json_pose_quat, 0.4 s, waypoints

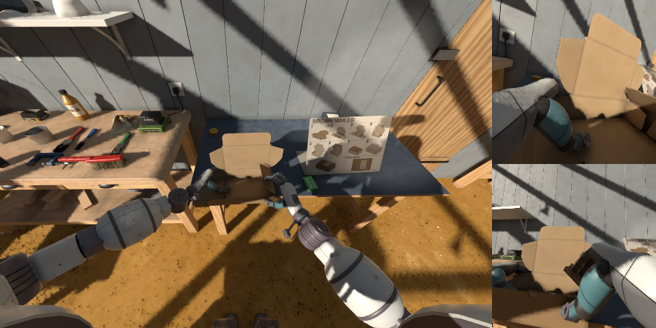R 541 -102 888, 57 57 -59, 76 -9 64, 78, tips 21 8 153, 30 106 155, 6 106 155. L 635 103 823, 23 -78 -59, -95 -4 -31, 68, tips 34 -19 153, 30 -110 154, 6 -104 154. Base. Head 0 49. Camera 140 0 1517, 66 0 -75, 0 -100 0
{"right": {"position": [0.541, -0.102, 0.888], "rotation": [0.029, 0.585, 0.673, 0.451], "gripper": 0.078, "thumb": [0.021, 0.008, 0.153], "index": [0.030, 0.106, 0.155], "middle": [0.006, 0.106, 0.155]}, "left": {"position": [0.635, 0.103, 0.823], "rotation": [0.195, 0.594, -0.664, 0.410], "gripper": 0.068, "thumb": [0.034, -0.019, 0.153], "index": [0.030, -0.110, 0.154], "middle": [0.006, -0.104, 0.154]}, "base": [0.000, 0.000, 0.000], "head": [-0.002, 0.849]}

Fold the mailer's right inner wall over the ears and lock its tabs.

{"right": {"position": [0.547, -0.087, 0.861], "rotation": [-0.079, 0.579, 0.714, 0.386], "gripper": 0.072, "thumb": [0.022, 0.013, 0.153], "index": [0.030, 0.104, 0.155]}, "left": {"position": [0.634, 0.101, 0.812], "rotation": [0.186, 0.592, -0.668, 0.410], "gripper": 0.075, "thumb": [0.021, -0.011, 0.153], "index": [0.030, -0.108, 0.155], "middle": [0.006, -0.105, 0.154]}, "head": [0.001, 0.848]}
